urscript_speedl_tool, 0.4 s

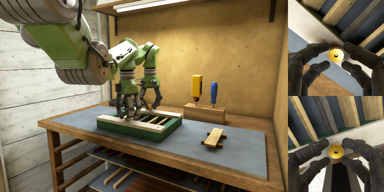R -66 226 730, 0 100 0, 66 0 -75, 20, tips 18 -18 146, 18 18 146, -18 18 147, -18 -18 146. L 28 225 888, 0 100 0, -98 0 -18, 20, tips 18 18 147, 18 -18 147, -18 -18 147, -18 18 147. Base. Camera 310, 0 20 98, 100 1 0

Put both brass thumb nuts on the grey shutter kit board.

speedl(in_tool([-0.001, -0.001, 0.000, 0.01, 0.01, 2.11]), a=5) # right
rq_move(214) # right
set_thumb([0.000, 0.000, 0.000]) # right
set_index([0.000, 0.000, 0.000]) # right
set_middle([0.000, 0.000, 0.000]) # right
set_ring([0.000, 0.000, 0.000]) # right
speedl(in_tool([0.000, 0.001, 0.000, 0.00, 0.01, 2.11]), a=5) # left
rq_move(213) # left
set_thumb([0.000, 0.000, 0.000]) # left
set_index([0.000, 0.000, 0.000]) # left
set_middle([0.000, 0.000, 0.000]) # left
set_ring([0.000, 0.000, 0.000]) # left
set_base([0.000, 0.000, 0.000])
